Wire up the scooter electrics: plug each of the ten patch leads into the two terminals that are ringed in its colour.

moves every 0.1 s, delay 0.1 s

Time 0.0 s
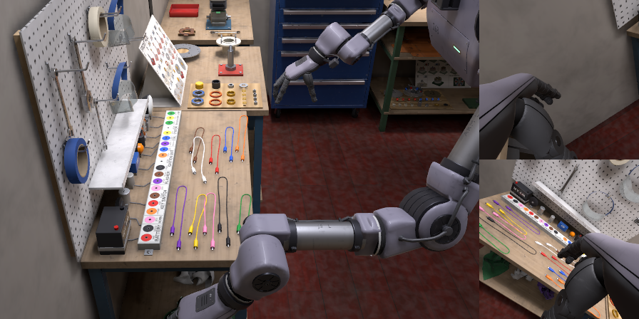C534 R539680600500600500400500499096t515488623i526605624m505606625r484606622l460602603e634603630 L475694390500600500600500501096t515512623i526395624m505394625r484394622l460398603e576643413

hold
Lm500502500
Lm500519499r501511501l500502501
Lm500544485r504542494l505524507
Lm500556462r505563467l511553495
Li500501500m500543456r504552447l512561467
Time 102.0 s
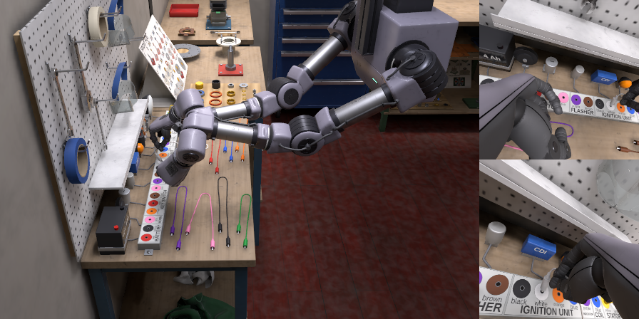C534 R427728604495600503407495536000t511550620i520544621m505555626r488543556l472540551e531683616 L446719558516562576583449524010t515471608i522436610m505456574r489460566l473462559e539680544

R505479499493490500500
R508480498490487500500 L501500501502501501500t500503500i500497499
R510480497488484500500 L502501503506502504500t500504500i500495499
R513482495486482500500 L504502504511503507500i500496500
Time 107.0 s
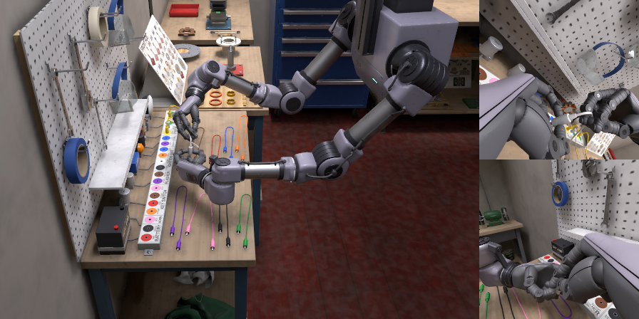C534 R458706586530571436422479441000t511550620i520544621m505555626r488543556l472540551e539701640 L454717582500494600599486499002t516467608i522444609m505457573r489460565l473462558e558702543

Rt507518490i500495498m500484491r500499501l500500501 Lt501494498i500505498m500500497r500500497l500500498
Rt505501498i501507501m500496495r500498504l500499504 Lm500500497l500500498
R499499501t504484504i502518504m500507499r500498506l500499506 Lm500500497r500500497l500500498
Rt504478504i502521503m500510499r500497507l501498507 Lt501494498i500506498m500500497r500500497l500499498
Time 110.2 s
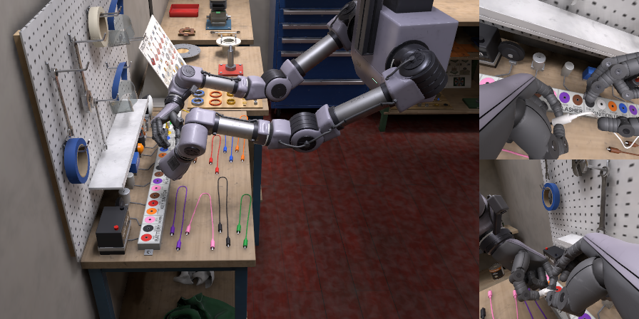C534 R441708576529566431421476443023t515528624i522566625m505566625r489540566l473538559e526686635 L446721568515563576583450524001t515466608i522444610m505455562r488457555l472460550e540682550

R506513488495502499500
R505511489i500499500m500498500
R504507491t500504500i500496500m500495500
R502505494
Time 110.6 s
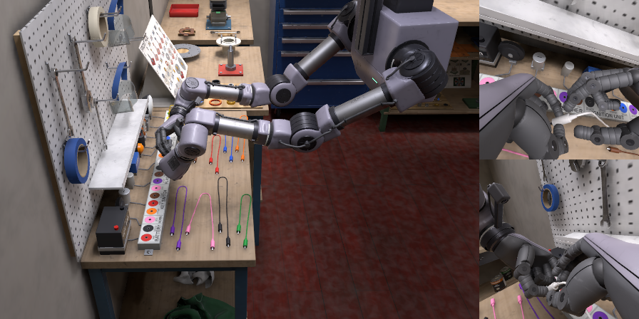C534 R444714571528560425419473448022t515528624i522565625m505565625r489540566l473538559e529690634 L446721568515563576583450524001t515466608i522444610m505455562r488457555l472460550e540682550

Ri500496500m500495500
Rt500503500i500496500m500495500
Rt500503500i500496500m500495500
Rt500503500i500496500m500495500 Lt502496499
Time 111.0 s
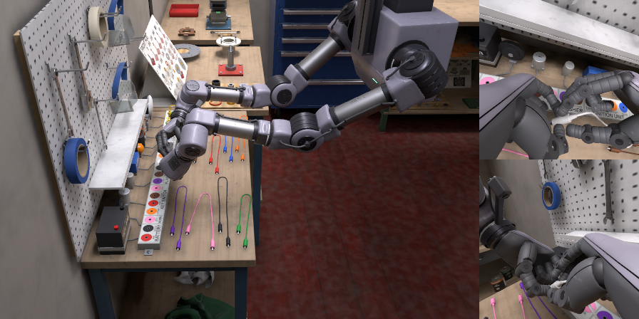C534 R444714570528560425419473448013t515532624i522561625m505560625r489540566l473538559e529690633 L446721568515563576583450524001t515466608i522444610m505455562r488457555l472460550e540682550

Rt500503500i500495500m500494499 Lt502498500i500504497m500500501r500501501l500500501
R501501500t500504500i500495500m500494499 Li500503498m500501502r500501502l500501502
Rt500499500i500495500m500493499 Lt501497499m500501503
Rt500501500m500498499 Lt501495498i500504497m500501502
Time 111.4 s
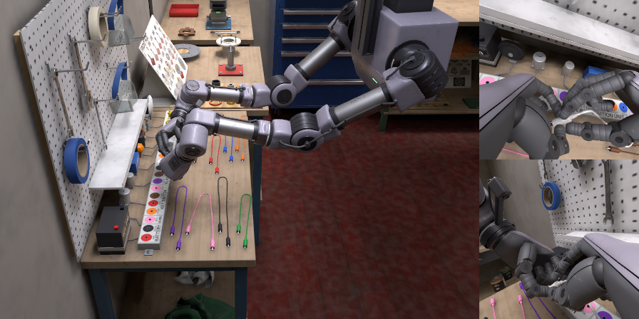C534 R444714570528560425419473448007t515534624i521555625m505557626r489540566l473538559e529690633 L446721568515563576583450524002t515467609i522445609m505455563r488457556l472460551e540682550

Rt501508498i500497499m500495497r500500499l500500499 Li500505497m500500499
Rt502517494i500495497m500492495r500500497l500500497 L499499500t502494498r500500499l500499499
Rt502521492i499492496m500489494 Lt501495498
Rr500500497 L500500499t500499500i500501499m500500501r500500499l500500499
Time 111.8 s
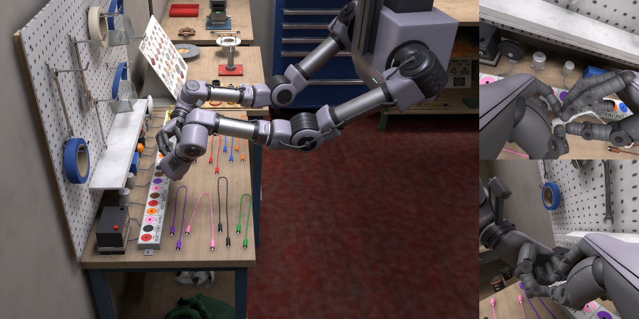C534 R444714570528560425419473448004t515535624i521553625m505556626r489540565l473538558e529690633 L446721568515563576583450524001t515466608i522445609m505456564r488457557l472460552e540682550

Rm500488494r500500497l500500498 Lt500501500i500499500r500500501l500501501
Rt502517494r500500497l500500498 L500501499r500500501
Rt502514495i499494498m500489495r500500497l500500498 L500501498t500501500i500499500
Rt501513496i500495498m500490496r500500497l500501498 L500499493t500502500
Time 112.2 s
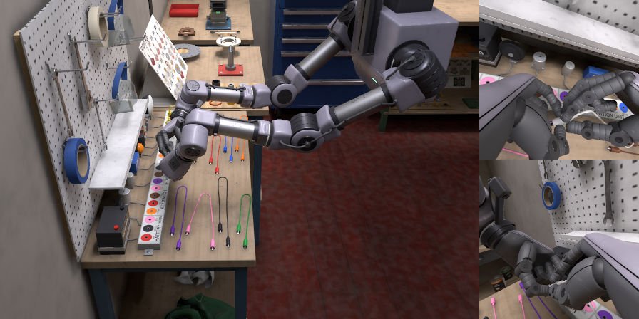C534 R445715570528560425419473448002t515537624i521553625m505556626r489540561l473538555e530690633 L446721568515563576583450524003t515468608i522443610m505456565r488457557l472461552e540682550

Rt501512496l500501498 L500496487t500504500i500497500
Rm500491496r500501498l500501498 L500495482t500506500i501493500m500501503r500501502l500501502
R498499500501500500500r500501498l500501498 L500494482t500503500m500501506r500501505l500501504
R491498505505504499500 L500495484t501500500m500501507r500501505l500501505
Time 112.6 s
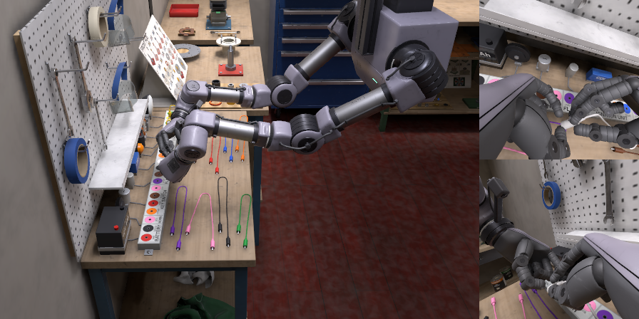C534 R445715570528560425419473448003t515536624i521553625m505556626r489540558l473539553e529690633 L446720562515563576583450524010t515472609i522439610m505456566r488458558l473461554e540681546

R483497510511509497500 L500497489t500498500m500500506r500501505l500501504
R476496516516514496500r500501499l500501499 L501499494r500501504l500501503
R473497520519517495500t501514495 Lm500500502r500501503
R474498522520519495500t501516495i500494498m500490495r500502499
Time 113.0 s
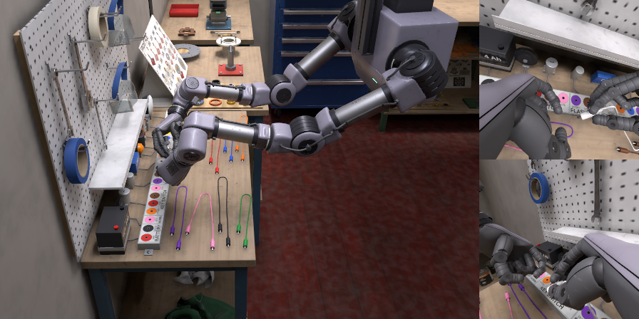C534 R439714574523568431413483454003t515536624i521553625m505556626r488541557l472540551e528688631 L446718558515563576583450524010t515471609i522436610m505457573r489459564l473462558e540681544

R476499523521521496500t501518493i499493497m500489494 Lm500500501
R481500523521521497500 Lr500500501
R485502523522521497500t501518493m500488494
R490503523521521498500
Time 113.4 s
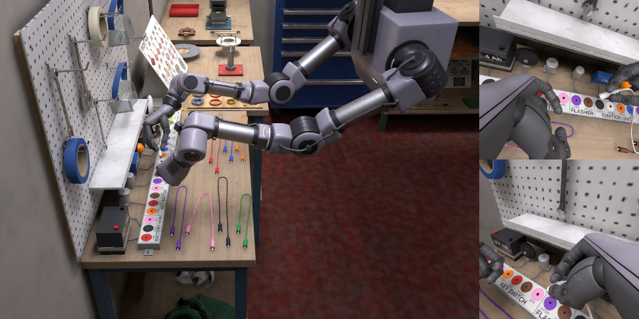C534 R428714585509586450402500482002t515537624i521553625m505556626r488543556l472540551e527683625 L446718558515563576583450524010t515471609i522436610m505457574r489460566l473463559e540681544

R494505524521522499500
R498506524521522500500 L500500500
R501508523521522500500
R505510521519520501500
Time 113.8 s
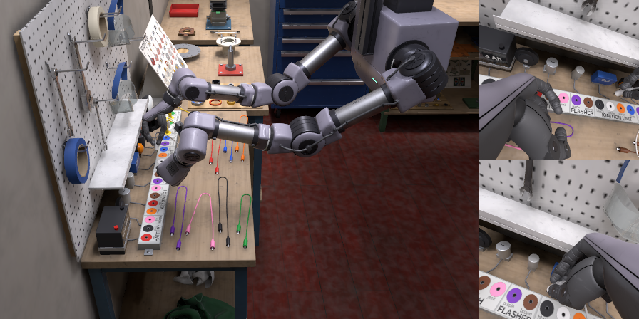C534 R425716595500596473400503509002t515537624i521553624m505556626r488543556l472540551e528683620 L446718558515563576583450524010t515471609i522436610m505457574r489460566l473463559e540681544

R507514518517518502500
R506520514513513501500
R504523508508508501500
R501524504504504500500
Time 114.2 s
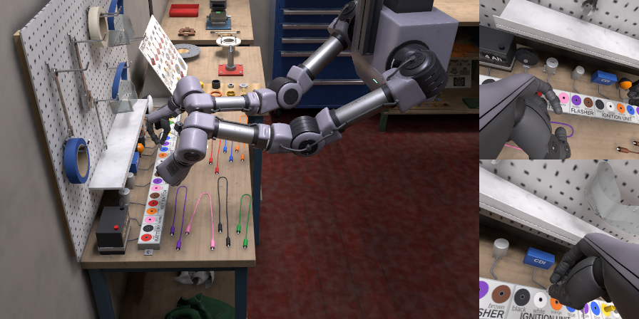C534 R427722603495600496406497533002t515537624i521553625m505556626r488543556l472540551e531683616 L446718558515563576583450524010t515471609i522436610m505457574r489460566l473463559e540681544

R500524501
R499519501
R500512500
R500506500
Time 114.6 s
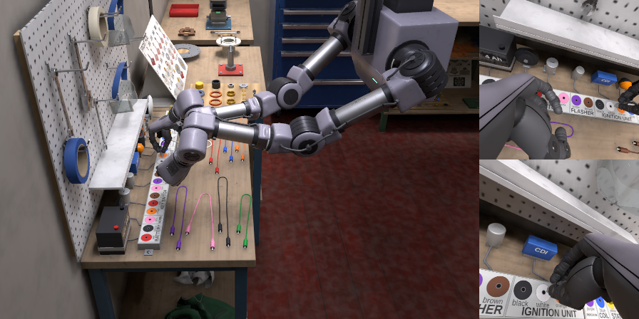C534 R427731604495600499407495536002t515537624i521553625m505556626r488543556l472540551e531684617 L446718558515563576583450524010t515471609i522436610m505457574r489460566l473463559e540681544

hold
hold
hold
R499501499501500501500
R499501499503500501500
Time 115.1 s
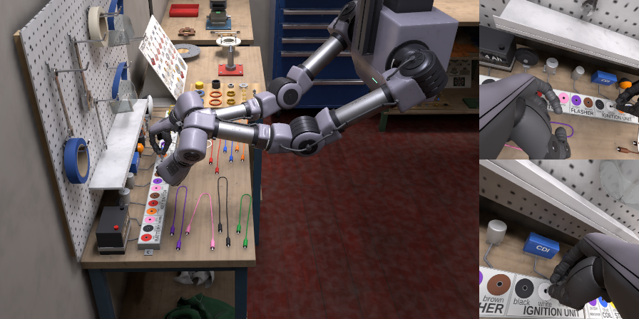C534 R427732604495600499407495536002t515537624i521553625m505556626r488543556l472540551e531684617 L446718558515563576583450524010t515471609i522436610m505457574r489460566l473463559e540681544

R499501498504500500500
R498502498503500500500
R498505499
R500508500
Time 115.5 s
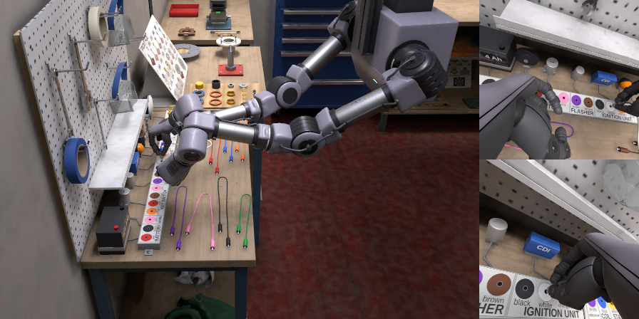C534 R426733604494600503407493536002t515537624i521553625m505556626r488543556l472540551e530682616 L446718558515563576583450524010t515471609i522436610m505457574r489460566l473463559e540681544

R502507501
R503506500
hold
hold
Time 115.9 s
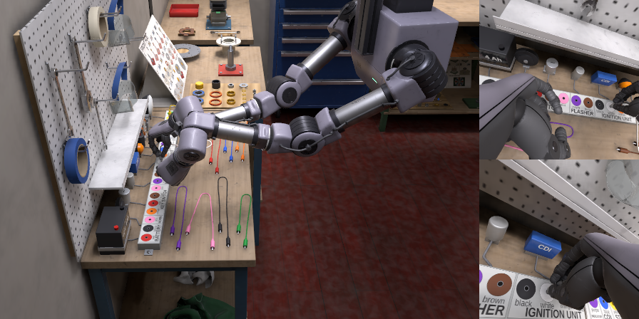C534 R426734604494600504407493536002t515537624i521553624m505556626r488543556l472540551e530683616 L446718558515563576583450524010t515471609i522436610m505457574r489460566l473463559e540681544

hold
Rt501526488i499489495m500484491
R503505501t502532484i499486494m500481489
R505508501m500480489
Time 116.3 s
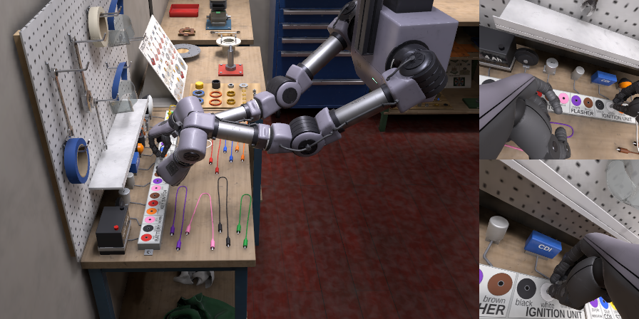C534 R426735604493600504407493536001t515538623i521552624m505556626r488543556l472540551e530683616 L446718558515563576583450524010t515471609i522436610m505457574r489460566l473463559e540681544

R506510501m500479488
R506513500
R507515500
R508517500
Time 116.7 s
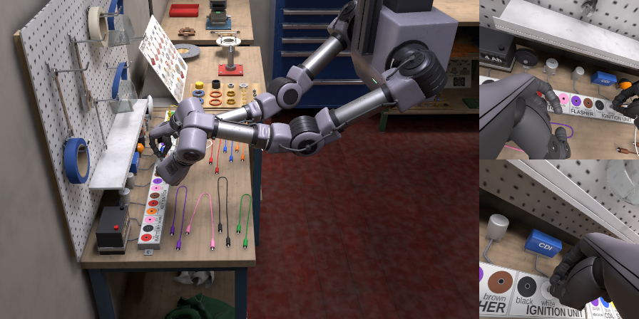C534 R427735604492600504407492536000t514539623i521550624m505557626r488543556l472540551e531684616 L446718558515563576583450524010t515471609i522436610m505457574r489460566l473463559e540681544

R510519500
R510519501t506530485i499487494m500479489
hold
hold
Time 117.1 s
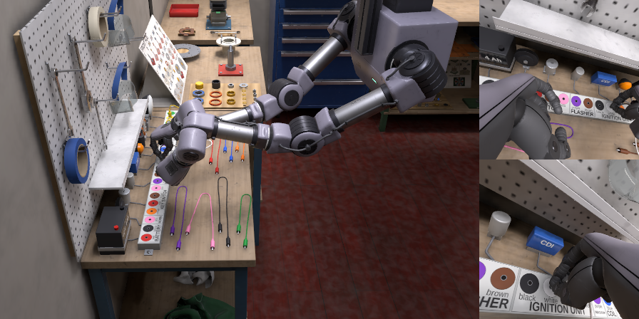C534 R427737604492600504407491536000t513543621i520546622m505561627r488543556l472540551e532685616 L446718558515563576583450524010t515471609i522436610m505457574r489460566l473463559e540681544

hold
R505510501
R503506500t507526487m500475488
R501502500t505518492i500496497m500481491r500499502l500499502
R500499500t504501500i501508501m500494496r500499505l500499504
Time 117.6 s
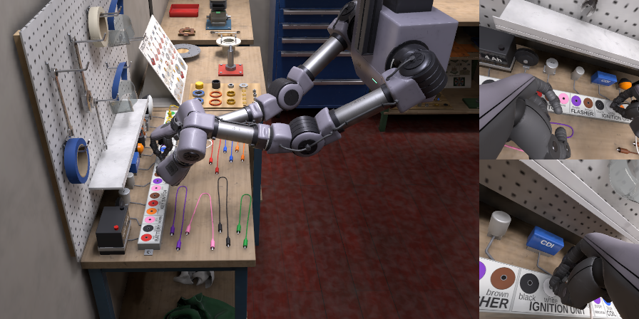C534 R427737604493600504407492536000t512543621i520547623m505561628r488543556l472540551e532685616 L446718558515563576583450524010t515471609i522436610m505457574r489460566l473463559e540681544

R500499500t503488503i502517503m500502498r500497509l501497506
R500498500t503486503m500503498r500498508l501498506
R499495501499500500500t502488502i501515503m500502497l500499505
R498493503498500500500i501513502r500500503
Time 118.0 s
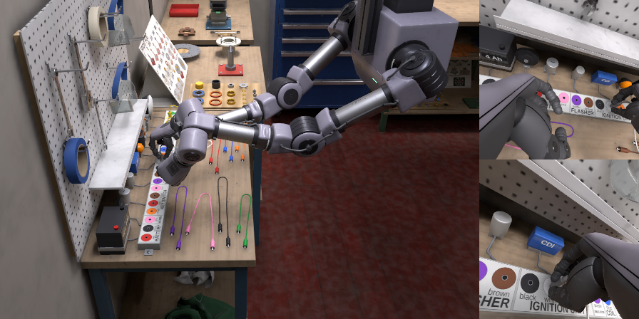C534 R427736604494600503407493536018t515530624i522562625m505565626r489540565l473537558e531684616 L446718558515563576583450524010t515471609i522436610m505457574r489460566l473463559e540681544

R498492503497500500500t500499500i500504500m500500499r500500501
R498492502497500500500i500501500
R499494501498500500500i500498500m500499501
hold
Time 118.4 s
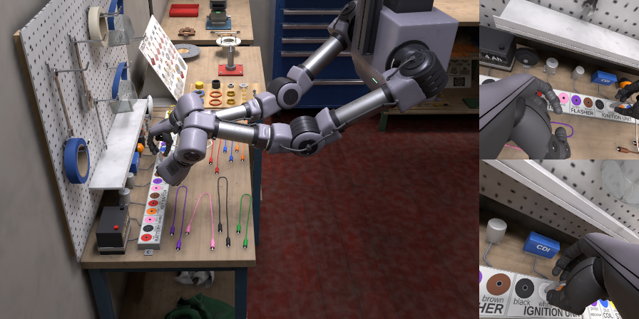C534 R427733604494600500407494536021t515529624i522566625m505565625r489540566l473538559e531684617 L446718558515563576583450524010t515471609i522436610m505457574r489460566l473463559e540681544

hold
hold
R500501501
R499501503t500501500i500498500m500498500
R499502503t500505500i500495500m500495500
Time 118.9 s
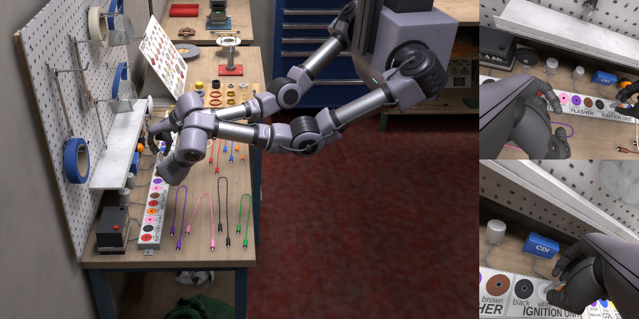C534 R427733605494600500407495536020t515529624i522564625m505564625r489540566l473538559e531684617 L446718558515563576583450524010t515471609i522436610m505457574r489460566l473463559e540681544

R500502501
Rt500505500i500495500m500495500
R500501500t500504500i500495500m500495500
Rt500504500i500495500m500495500
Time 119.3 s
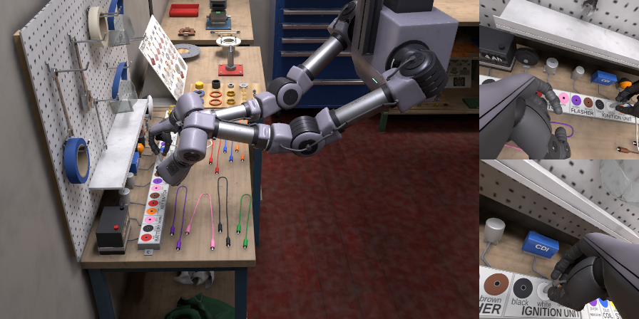C534 R427733605494600500407495536009t515534624i521559625m505558625r489540566l473538559e531684617 L446718558515563576583450524010t515471609i522436610m505457574r489460566l473463559e540681544

Rt500504500i499495500m500495500
Rt500499500i500499500m500495500
Rt500505498i500497499m500498499
R501503500t501512496i500494497m500497497r500500497l500500498
